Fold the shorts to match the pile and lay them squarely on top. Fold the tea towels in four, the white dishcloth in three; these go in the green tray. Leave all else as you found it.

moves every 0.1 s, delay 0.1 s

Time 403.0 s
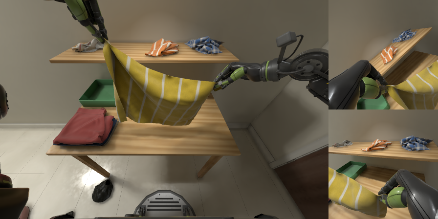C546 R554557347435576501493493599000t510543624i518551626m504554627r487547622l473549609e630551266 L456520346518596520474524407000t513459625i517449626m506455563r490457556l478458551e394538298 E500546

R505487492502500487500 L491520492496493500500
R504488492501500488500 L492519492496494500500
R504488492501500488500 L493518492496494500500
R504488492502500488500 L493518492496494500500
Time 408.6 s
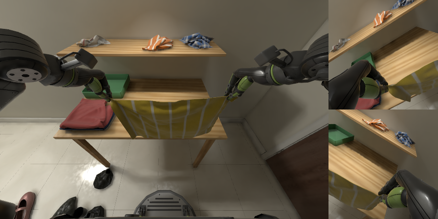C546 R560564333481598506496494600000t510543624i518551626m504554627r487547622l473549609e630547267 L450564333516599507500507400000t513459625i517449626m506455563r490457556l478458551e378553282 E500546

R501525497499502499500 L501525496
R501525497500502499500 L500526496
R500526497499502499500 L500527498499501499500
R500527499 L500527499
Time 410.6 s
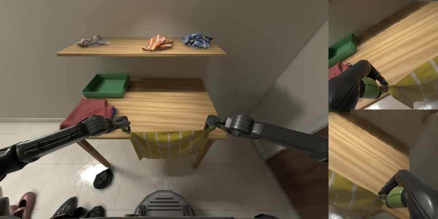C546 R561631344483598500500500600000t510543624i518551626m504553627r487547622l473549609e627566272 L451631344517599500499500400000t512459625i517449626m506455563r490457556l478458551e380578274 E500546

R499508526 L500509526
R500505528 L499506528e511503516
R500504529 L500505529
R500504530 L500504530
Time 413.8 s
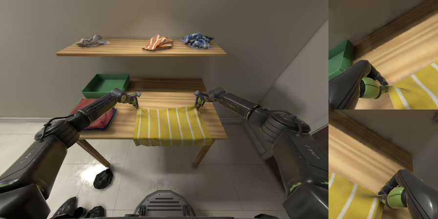C546 R561638398483598500500500600000t510543624i518551626m504553627r487547622l473549609e596572304 L451638398517599500500500400000t512459625i517449626m506455563r490457556l478458551e411581304 E500546

hold
hold
hold
hold
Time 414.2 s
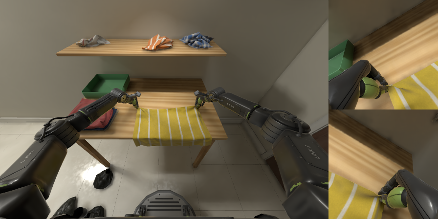C546 R561638398483598500500500600000t510543624i518551626m504553627r487547622l473549609e596572304 L451638398517599500500500400000t512459625i517449626m506455563r490457556l478458551e411581304 E500546

hold
hold
hold
hold
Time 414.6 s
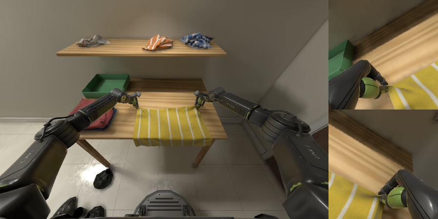C546 R561638398483598500500500600000t510543624i518551626m504553627r487547622l473549609e596572304 L451638398517599500500500400000t512459625i517449626m506455563r490457556l478458551e411581304 E500546

hold
B502500500
B511500500
B523500500
B534499501
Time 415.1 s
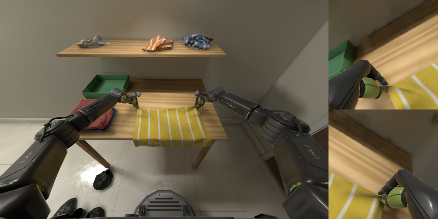C545 R561637399483598501500499600000t510543624i518551626m504553627r487547622l473549609e596573307 L451637399517599501500501400000t512459625i517449626m506455563r490457556l478458551e411581306 E500546

B541499501
B544500501
B542500501
B535499501
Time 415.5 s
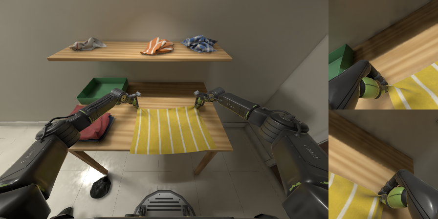C546 R561639397482598500500501600000t510543624i518551626m504553627r487547622l473549609e596572303 L451639398517599500500500400000t512459625i517449626m506455563r490457556l478458551e411581303 E500546

B526499501
B515500500
hold
hold
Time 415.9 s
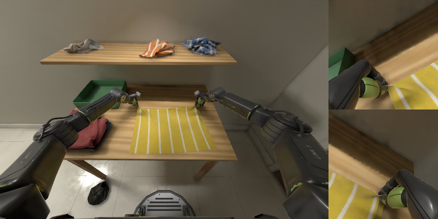C546 R561638396483598500500500600000t510543624i518551626m504553627r487547622l473549609e597572302 L451638397517599500500500400000t512459625i517449626m506455563r490457556l478458551e410581302 E500546

hold
hold
hold
hold
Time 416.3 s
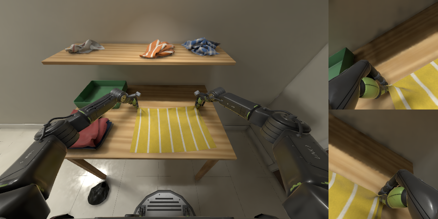C546 R561638398483598500500500600000t510543624i518551626m504553627r487547622l473549609e596572304 L451638398517599500500500400000t512459625i517449626m506455563r490457556l478458551e411581304 E500546

hold
hold
hold
hold
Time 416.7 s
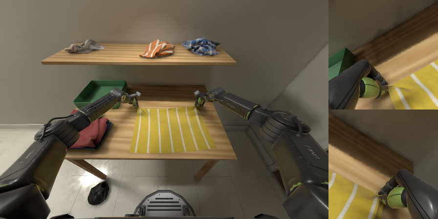C546 R561638398483598500500500600000t510543624i518551626m504553627r487547622l473549609e596572304 L451638398517599500500500400000t512459625i517449626m506455563r490457556l478458551e411581304 E500546

R500502498498500499500 L500502503497500501500
R499505497495500499500 L500505506495500501500
R499506498494500499500 L500506506494500501500
R500506497494500498500 L499506506494501502500
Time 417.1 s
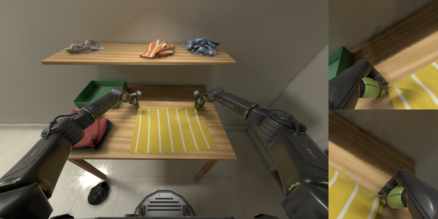C546 R561640397484598494500506600000t510543624i518551626m504554627r487547622l473549609e593573305 L451641400516598494500493400000t512459625i517449626m506455563r490457556l478458551e417580307 E500546

R499505496494500498500 L500506506495501502500
R499505496494500498500 L500505505495500502500
L500502502
hold
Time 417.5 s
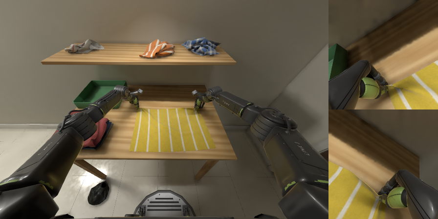C546 R561643396486598486501514599000t510543624i518551626m504554627r487547622l473549609e589573307 L451643402514598486500486401000t512459625i517449626m506455563r490457556l478458551e426578311 E500546

hold
L500499498500500500500
R500499499 L500499498
hold
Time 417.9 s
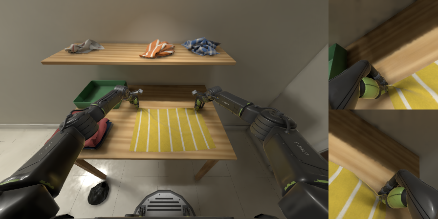C546 R561643396486598486501514599000t510543624i518551626m504554627r487547622l473549609e590573307 L451643402514598486499486401000t512459625i517449626m506455563r490457556l478458551e427578311 E500546

hold
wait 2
R499498498 L499498498
hold
hold
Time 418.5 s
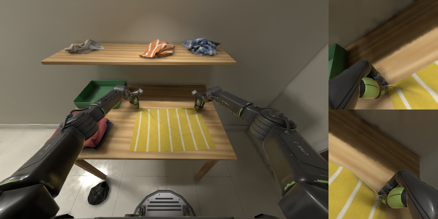C546 R561643396486598486501514599000t510543624i518551626m504554627r487547622l473549609e590573307 L451643402514598486500486401000t512459625i517449626m506455563r490457556l478458551e427578311 E500546

L500498497
hold
hold
R500498500502500500500 L500498500
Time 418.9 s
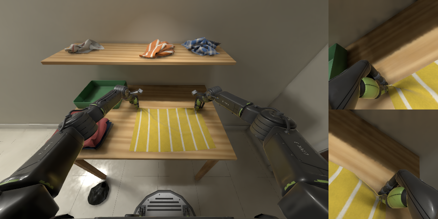C546 R561643396486598486501514599000t510543624i518551626m504554627r487547622l473549609e590573307 L450643402514598486500486401000t512459625i517449626m506455563r490457556l478458551e426578311 E500546

R500497501504500500500t506515494i502491497m500496497r499505501l498505501 L500497502t504486494i502513494m500500502r500500501l500500501
R500497502t505494500i503511502m500511500r499514501l497518502 L501496503t503506499i499493500m500501506r500500503l500501503
R500497503t504475501i502525500m500520500r499531501l499526501 L500496503t503524500i498476501m500502508r500501506l501502507
R500496504t504471500i500526500m500524499r499526499l501525499 L500497503t503527500i498472500m500500506r500502508l500502504
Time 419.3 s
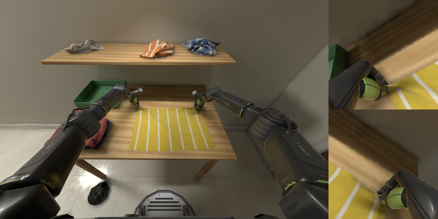C546 R561642397486599490501510599010t514536624i521559628m504563627r486562623l470565611e590573307 L451642404514598486499486401001t514465624i517442626m506457568r490458559l478460554e430577313 E500546

R499496503i500519499m500516499r501517499 L500497503t501522500i498477499m500500502
R499497503t500490499i500510498r502506499l502509499 L501496503t500509500i499491499m500500502r500502503l500500502
R500497503 L500496502m500500504r500500502
R501496503i500501499 L500497501r500500501
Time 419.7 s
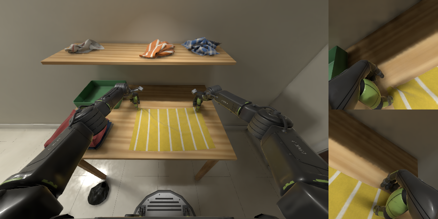C546 R561641399486598490501510599050t515514624i521579625m504579626r488579622l472582610e587573308 L451642406514598486499486401033t515486625i515420625m506457572r490460565l478461558e437574315 E500546

R500497502 Ll501500502e528488505
R499498500
R500498499
hold
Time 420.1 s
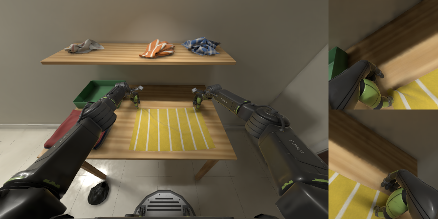C546 R561641400486598490500511599050t515514624i521579625m504579626r488579622l473582610e586572309 L451641407514598486499486401033t515486625i515420625m506456575r490460566l479461560e444570316 E500546

hold
hold
hold
Le505499499
hold
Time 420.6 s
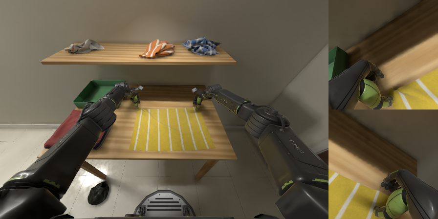C546 R561641400486598490501510599050t515514624i521579625m504579626r488579622l473582610e586572309 L451641407514598486499486401033t515486625i515420625m506456575r490460566l479461560e445570316 E500546

L500498496
hold
hold
hold
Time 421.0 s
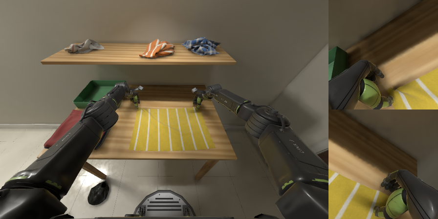C546 R561641400486598490501510599050t515514624i521579625m504579626r488579622l473582610e586572309 L451641406514598486499486401033t515486625i515420625m506456575r490460566l479461560e446570316 E500546

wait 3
Le498497500
hold
L499498496
hold
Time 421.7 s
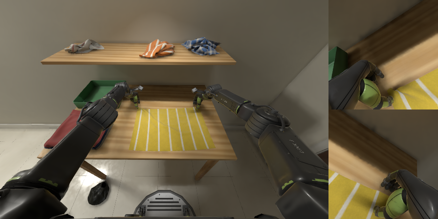C546 R561641400486598490501510599050t515514624i521579625m504579626r488579622l473582610e586572309 L451642406514598486499486401033t515486625i515420625m506456575r490460566l479461560e446569316 E500546

L499497497
R499496498501500499500 L498494500501500500500e485511495
R499492498502499498500 L498491499503500501500e471530491
R499489498502499498500 L501491492503501502500e468537485
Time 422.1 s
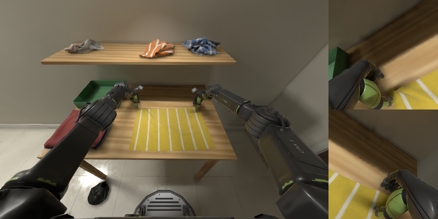C546 R561640400487599491500510600050t515514624i521579625m504579626r488579622l473582610e587571309 L450640407513598486499486401033t515486625i515420625m506456575r490460566l479461560e439574315 E500546

R498488498502499498500 L498488491503500503500
R498490496502499497500 L502490492502501503500
R500488496502499496500 L503487495503502503500
R500484495504498495500 L502483495505502505500
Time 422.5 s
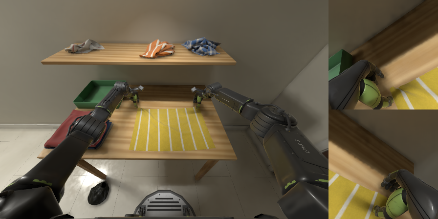C546 R561636400491599493499507600050t515514624i521579625m504579626r488579622l473582610e590569308 L451637405509599491499491400033t515486625i515420625m506456575r490460566l479461560e431584310 E500546

R498481494505497494500 L502481494507503506500
R498485492504495494500 L502485492506504506500
R498489491503494495500 L501489493505506505500
R497492490502492497500 L502492493503509504500
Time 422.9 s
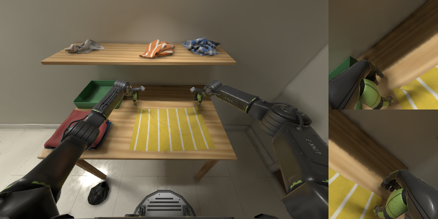C546 R561630398500600500493500600050t515514624i521579625m504579626r488579622l473582610e596566306 L451630403500600500494500400033t515486625i515420625m506456575r490460566l479461560e424587306 E500546

R495493487502490497500 L504493493501510503500
R493494483501490497500 L506493492501511503500
R491494480501490497500 L507493490502511503500
R489494477501489497500 L509494489502511503500
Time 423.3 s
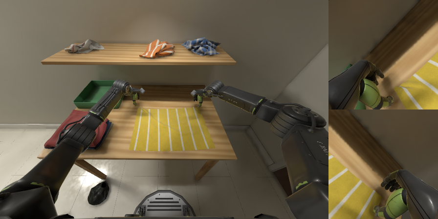C546 R558627392505600502479499598050t515514624i521579625m504579626r488579622l473582610e601564303 L453627401495600503479502402033t515486625i515420625m506456575r490460566l479461560e421588305 E500546

R487494474501488497500 L511494489502512504500
R485495471501488497500 L512494489502512504500
R484495469502488497500 L514495488501513504500
R482496467502488496500 L515495487501513504500
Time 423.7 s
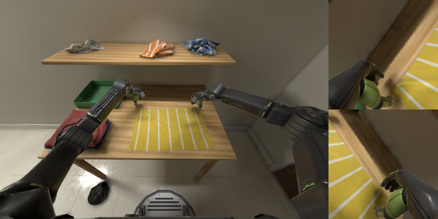C546 R552625381509599506462498592050t515514624i521579625m504579626r488579622l473582610e607563298 L458625396490599508461503408033t515486625i515420625m506456575r490460566l479461560e419589303 E500546

R481496465501487496500 L517495487502513504500
R480496464501487497500 L517496488502513504500
R481497465501487496500 L517497488502514504500
R481499466501487496500 L518497489502514504500
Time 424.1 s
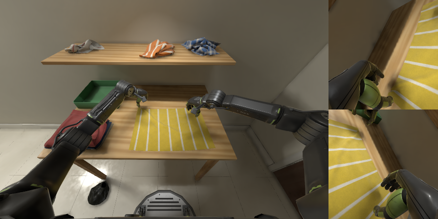C546 R544623366513599511444498583050t515514624i521579625m504579626r488579622l473582610e611562295 L465624392485598513443502418033t515486625i515420625m506456575r490460566l479461560e419590303 E500546

R481499468501487496500 L517498490502513504500
R482499469501487497500 L517498491502514503500
R484499472502487497500 L516498492503513503500
R485500473503486498500 L516498493503512502500
